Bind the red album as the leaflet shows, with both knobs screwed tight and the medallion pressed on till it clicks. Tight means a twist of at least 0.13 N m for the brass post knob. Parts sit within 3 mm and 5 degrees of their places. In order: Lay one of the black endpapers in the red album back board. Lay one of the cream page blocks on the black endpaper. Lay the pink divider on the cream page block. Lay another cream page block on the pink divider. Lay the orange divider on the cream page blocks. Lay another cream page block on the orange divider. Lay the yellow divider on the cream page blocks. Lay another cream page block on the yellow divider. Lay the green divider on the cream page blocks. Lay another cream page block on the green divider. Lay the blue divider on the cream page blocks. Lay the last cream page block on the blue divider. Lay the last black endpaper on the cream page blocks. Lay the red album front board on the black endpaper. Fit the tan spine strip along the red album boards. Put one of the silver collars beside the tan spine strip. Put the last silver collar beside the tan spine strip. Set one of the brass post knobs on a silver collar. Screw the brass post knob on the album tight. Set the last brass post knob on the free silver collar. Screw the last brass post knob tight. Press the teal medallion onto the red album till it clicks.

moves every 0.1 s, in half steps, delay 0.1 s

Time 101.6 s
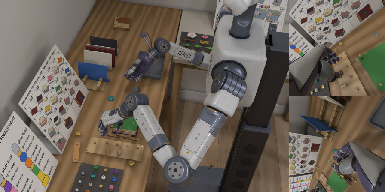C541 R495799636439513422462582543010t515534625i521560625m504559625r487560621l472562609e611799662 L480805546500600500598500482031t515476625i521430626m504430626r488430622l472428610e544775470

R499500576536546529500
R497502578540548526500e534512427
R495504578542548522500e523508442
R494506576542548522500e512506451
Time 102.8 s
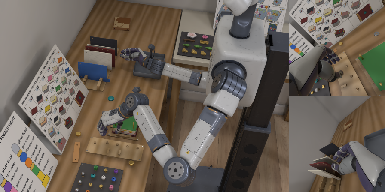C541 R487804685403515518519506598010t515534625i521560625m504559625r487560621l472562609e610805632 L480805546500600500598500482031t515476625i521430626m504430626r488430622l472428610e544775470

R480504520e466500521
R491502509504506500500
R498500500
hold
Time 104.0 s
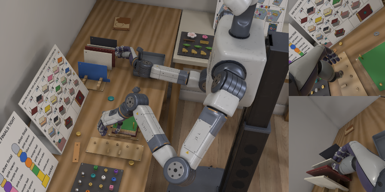C541 R477806690405514528528499596008t516536624i521560625m504559625r487560621l472562609e596805636 L480805546500600500598500482031t515476625i521430626m504430626r488430622l472428610e544775470

Rt501514495i499492497m501496498
Rt500498501i500499500m500499500
Rt500499500i500499500l500496500
Rt501508497i500494498m500497499r501498500
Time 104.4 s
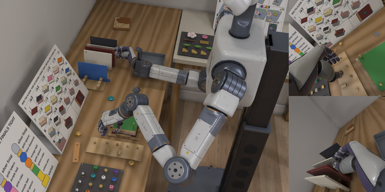C541 R476806690405514528528499596003t515540624i521558625m504558625r487557621l472559609e595804636 L480805546500600500598500482031t515476625i521430626m504430626r488430622l472428610e544775470

Rt502518492i499489495m500495497r501498499
Rt502521491i499488495m501494497r501497499
R500498500r500497499l500499500
R500486500
R502468500e499500506
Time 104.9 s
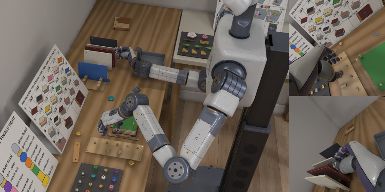C541 R476806690405514527528499596000t515542623i521556625m504557625r488557621l472555609e595804636 L480805546500600500598500482031t515476625i521430626m504430626r488430622l472428610e544775470

R508432499e509498533
R518398498e514494567
R528372496e515490586
R533366491498498500500e506490567
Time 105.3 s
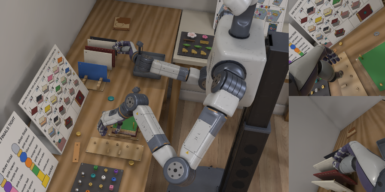C541 R478794690405514528528499596000t516542623i521557625m505556625r488556621l472554609e596804642 L480805546500600500598500482031t515476625i521430626m504430626r488430622l472428610e544775470

R530390474488490501500e505494535
R526422454476478500500e509498515
R520462433464466501500e519500510
R515486421456460502500e525500510
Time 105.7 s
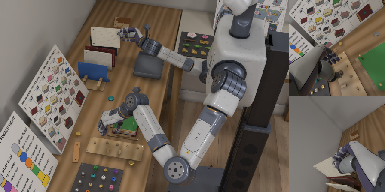C541 R484773685403516520522507597000t516542623i521557625m505556625r488555621l472554609e598803651 L480805546500600500598500482031t515476625i521430626m504430626r488430622l472428610e544775470

R511498415452456502500e527498512
R511502415450456500500e525496516
R511506419450456496500e518494524
R509508420451456490500e507492531
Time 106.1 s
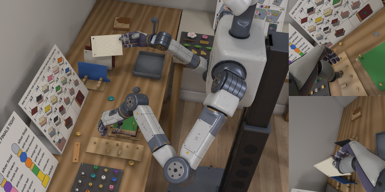C541 R486771668402517488495537593000t516542623i521557625m505556625r488555621l472554609e602802653 L480805546500600500598500482031t515476625i521430626m504430626r488430622l472428610e544775470

R506512426453456482500e493488538
R506512428456454476500e478486540
R504516430456454472500e471488536
R504518430456456472500e466488527
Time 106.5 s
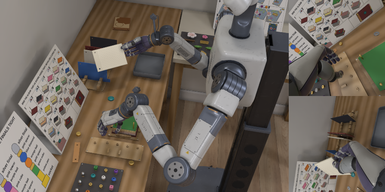C541 R488773651412517455475565572000t516542623i521557625m505556625r488555621l472554609e601801658 L480805546500600500598500482031t515476625i521430626m504430626r488430622l472428610e544775470

R502518430456456470500
R502522426460456471500
R501532420466454471500
R500546410474454472500
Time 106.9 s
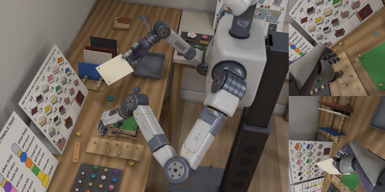C541 R490777636433515427473586542000t516542623i521557625m505556625r488555621l472554609e594799662 L480805546500600500598500482031t515476625i521430626m504430626r488430622l472428610e544775470

R498556402480452472500
R499562396486454475500
R499564394488452475500
R499562398488454475500
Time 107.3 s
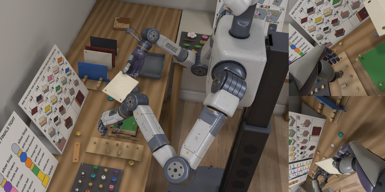C541 R491786616462512408480596521000t516542623i521557625m505556625r488555621l472554609e586798659 L480805546500600500598500482031t515476625i521430626m504430626r488430622l472428610e543775470

R499552414490462479500
R500540434493472483500e461492487
R501520466497484492500e478492500
R501508488
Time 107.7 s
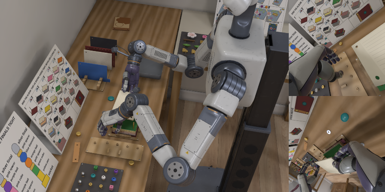C541 R492797598489509401490599510000t516542623i521557625m505556625r488555621l472554609e577797654 L480805546500600500598500482031t515476625i521430626m504430626r488430622l472428610e543775470

hold
hold
hold
R498504502500500498500
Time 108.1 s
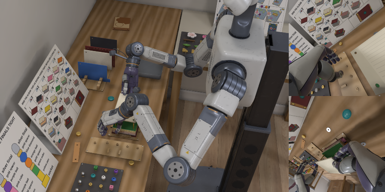C541 R492798597492509401491599509000t516542623i521557625m505556625r488555621l472554609e576797655 L480805546500600500598500482031t515476625i521430626m504430626r488430622l472428610e544775470

R498508504500500496500
R499514506499500494500
R499516508499500492500
R501516506499498494500
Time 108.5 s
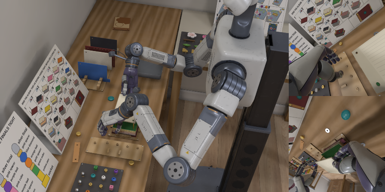C541 R492800597493509401494599509000t516542623i521557625m505556625r488555621l472554609e576797655 L480805546500600500598500482031t515476625i521430626m504430626r488430622l472428610e544775470

R500512504
R500514500
R500518500
R500518500
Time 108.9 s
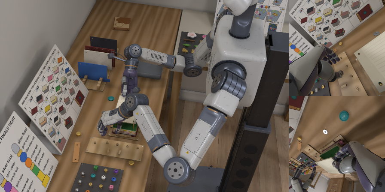C541 R492803598494509401495599509000t516542623i521557625m505556625r488555621l472554609e576797655 L480805546500600500598500482031t515476625i521430626m504430626r488430622l472428610e544775470

R500514500
hold
hold
hold
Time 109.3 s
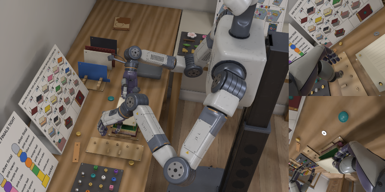C541 R492805598494509401495600509000t516542623i521557625m505556625r488555621l472554609e576797655 L480805546500600500598500482031t515476625i521430626m504430626r488430622l472428610e544775470

R500508500
R500518500t501515494i500490497m500497499r500499500
R500522500504500496500t500505498i500497499m500499500
R500518500510500495500t500499500i500501500m500501500r500501500l500501500
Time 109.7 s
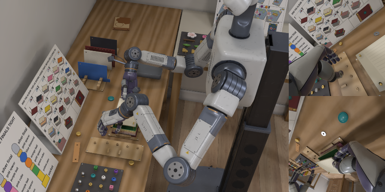C541 R492807598494509401495599509000t516542623i521557625m505557625r488555621l472554609e577797655 L480805546500600500598500482031t515476625i521430626m504430626r488430622l472428610e544775470

R500510498521500492500t500498500i500502500m500502500r500502500l500502500
R500504498529498488500t500501500i500501500m500500499r500501500l500501500
R500498504531498487500t500500499i500501500m500501500r500501500l500502500
R501498512527498488500
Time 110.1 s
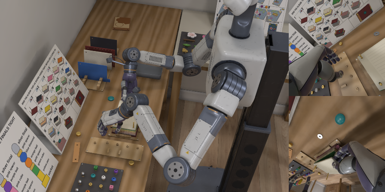C541 R492809598495524403502597524004t516540623i521559625m505558625r487557621l472556609e574796655 L480805546500600500598500482031t515476625i521430626m504430626r488430622l472428610e544775470

R503494530
R506488549502500498500
R506476567493504507500t500498501m500499500r500501500l500501500
R508466573489508517500t499495502m499500500r500502500l500504500
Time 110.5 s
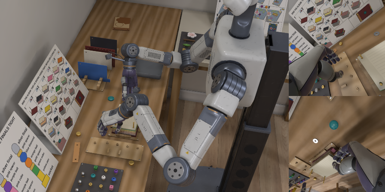C541 R493808605496532405505595531005t516540622i521560625m505559625r487557621l473557609e571793659 L480805546500600500598500482031t515476625i521430626m504430626r488430622l472428610e544775470

R507466563493518534500l500504500
R506472547502528546500t500498501
R507476537507532555500t500499500i500499500
R505478537509534557500t500501500i501500500
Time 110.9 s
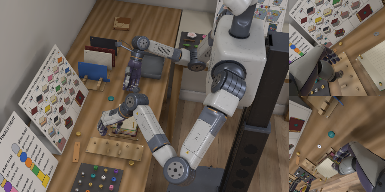C541 R493802616477527406486594530009t515535624i521560625m504559625r487559621l473561609e582795665 L480805546500600500598500482031t515476625i521430626m504430626r488430622l472428610e544775470

R503480536509536555500t499500500i500499500m500499500r500499500
R503484536514536551500t500500501
R499488534522538544500t500499500
R495494534531542535500
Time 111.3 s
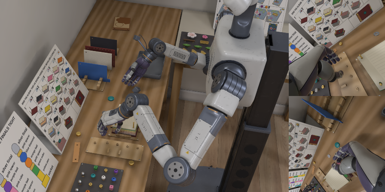C541 R493798624448521417462582544008t515535625i521559625m504558625r487559621l473561609e602799663 L480805546500600500598500482031t515476625i521430626m504430626r488430622l472428610e544775470

R491500533538546529500
R491504533540546524500e534516427
R489506531542548522500e525510448
R487506533542548522500t500501500e511506467
